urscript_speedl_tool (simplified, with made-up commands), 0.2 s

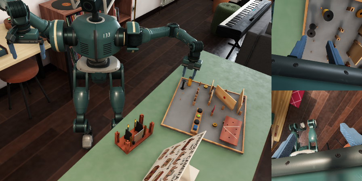R -430 581 867, 0 100 0, -100 0 -10, 110. L 390 854 1154, -1 100 0, 92 1 -38, 49. Base. Camera 976, 5 65 76, 100 -7 0

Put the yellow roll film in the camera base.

right: speedl(in_tool([0.000, 0.000, 0.000, 0.00, 0.00, 0.00]), a=5)
right: rq_move(0)
left: speedl(in_tool([0.166, 0.042, 0.038, 0.00, 0.00, 0.00]), a=5)
left: rq_move(141)
set_base([0.000, 0.000, 0.00])
